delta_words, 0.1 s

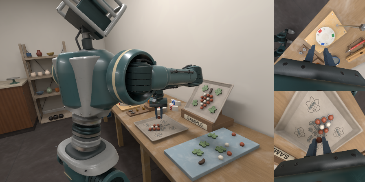R 107 453 960, -1 100 0, -99 -1 16, 19. L -160 306 1369, 1 100 0, 53 -1 85, 30. Base. Camera 528, -2 27 96, 100 8 0

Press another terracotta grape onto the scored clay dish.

R left 19 down 12 away 14 ccw 3 close 3 L right 0 B500500500
